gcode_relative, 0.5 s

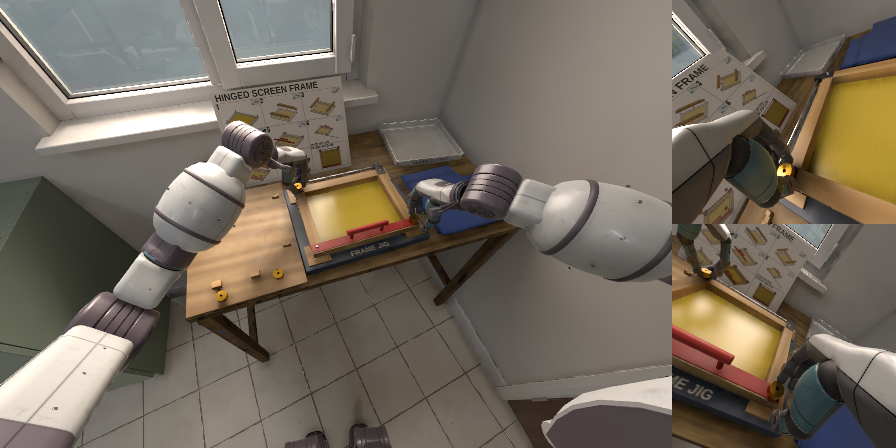R 586 -308 79, 1 1 -100, 100 8 1, 42, tips 22 27 153, 34 89 154, 9 89 155. L 764 38 79, 1 -1 -100, -84 55 -1, 15, tips 24 -41 152, 34 -78 155, 8 -74 154. Base. Head -8 54. Camera 185 -10 641, 59 -8 -80, -13 -99 0

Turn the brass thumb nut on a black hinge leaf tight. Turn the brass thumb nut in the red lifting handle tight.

T1 G91 G1 X-5.2 Y28.3 Z49.3 A0.0 B0.0 C7.5 S42.5
T1 M100 (thumb) -0.1 -0.9 0.0
T2 G91 G1 X0.0 Y0.0 Z0.0 A0.0 B0.0 C0.0 S17.9
T2 M100 (thumb) 7.6 28.1 11.0
T2 M100 (index) 2.9 -17.6 5.7
T2 M100 (middle) -0.4 -9.4 3.9
